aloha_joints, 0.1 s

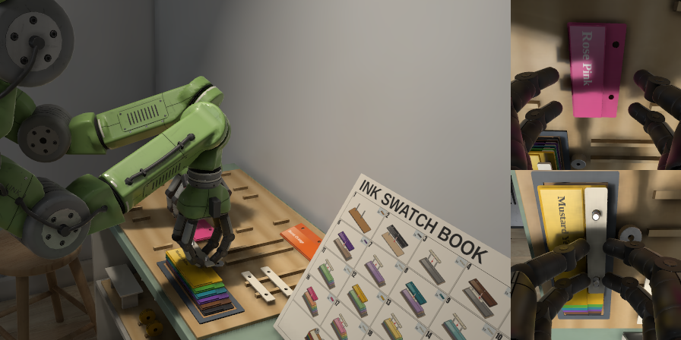R joints -17 -36 68 79 123 144 138, 386 -105 797, 0 0 -100, 100 3 0, 10, tips 19 -12 145, 18 14 146, -18 13 145, -18 -13 145. L joints -20 -17 62 65 125 142 -36, 451 66 795, 0 0 -100, 100 0 0, 68, tips 18 42 147, 18 -42 147, -18 -42 147, -18 42 147. Torso joints 647. Base. Camera -11 -978 1368, 46 80 -38, 88 -48 5
[-0.341, -0.302, 1.077, 1.141, 2.176, 2.476, -0.623, 0.54, 0.018, 0.042, 0.147, 0.018, -0.042, 0.147, -0.018, -0.042, 0.147, -0.018, 0.042, 0.147, -0.297, -0.631, 1.192, 1.373, 2.145, 2.512, 2.416, 0.08, 0.019, -0.012, 0.145, 0.018, 0.014, 0.146, -0.018, 0.013, 0.145, -0.018, -0.013, 0.145, 0.647, 0.000, 0.000, 0.000]

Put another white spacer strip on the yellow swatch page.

[-0.341, -0.302, 1.077, 1.141, 2.176, 2.476, -0.623, 0.55, 0.018, 0.043, 0.147, 0.018, -0.043, 0.147, -0.018, -0.042, 0.147, -0.018, 0.042, 0.147, -0.297, -0.631, 1.192, 1.373, 2.145, 2.512, 2.416, 0.00, 0.019, -0.011, 0.145, 0.018, 0.013, 0.146, -0.018, 0.012, 0.145, -0.018, -0.012, 0.145, 0.647, 0.000, 0.000, 0.000]
